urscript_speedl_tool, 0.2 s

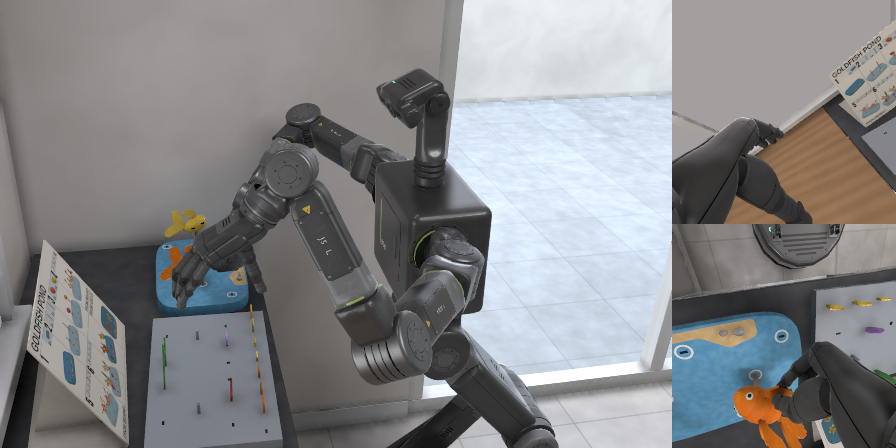R -285 973 1660, -76 54 37, 34 81 -49, 0, tips 15 37 124, 16 55 126, 7 45 63, -10 43 56, -22 42 51. L -154 607 955, 0 100 0, 98 0 20, 96, tips 15 12 123, 21 -106 124, 4 -106 125, -13 -107 122, -28 -104 102. Base. Camera 1089, 1 46 89, 100 -3 0

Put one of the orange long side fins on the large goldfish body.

speedl(in_tool([-0.001, -0.001, -0.003, 0.00, 0.00, 0.00]), a=5) # right
rq_move(239) # right
set_thumb([-0.001, -0.028, 0.000]) # right
set_index([-0.002, 0.030, 0.000]) # right
set_middle([0.000, -0.005, 0.015]) # right
set_ring([0.001, -0.004, 0.010]) # right
set_little([0.000, 0.000, 0.000]) # right
speedl(in_tool([0.000, 0.000, 0.000, 0.00, 0.00, 0.00]), a=5) # left
rq_move(0) # left
set_thumb([0.000, 0.000, 0.000]) # left
set_index([0.000, 0.000, 0.000]) # left
set_middle([0.000, 0.000, 0.000]) # left
set_ring([0.000, 0.000, 0.000]) # left
set_little([0.000, 0.000, 0.000]) # left
set_base([0.000, 0.000, 0.00])
